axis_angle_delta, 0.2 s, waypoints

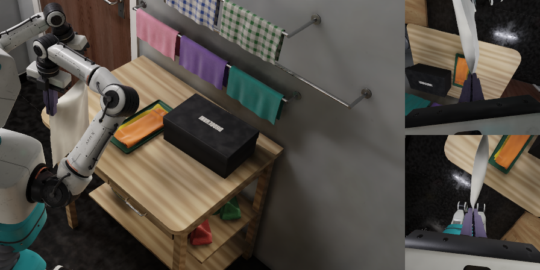R 334 -64 313, 0 9 -100, -8 -99 -9, 3. L 544 -78 311, 15 -22 -96, 11 97 -20, 2. Base. Camera -785 -813 1480, 70 15 -70, 27 -96 7

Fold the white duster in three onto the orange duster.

right position: 0.1 0.0 0.0; rotation: 0.18 -0.47 0.86 0.3; gripper: 0.6
left position: 0.1 0.0 0.0; rotation: -0.66 -0.20 0.73 0.5; gripper: 0.0
base: 0.0 0.0 0.0
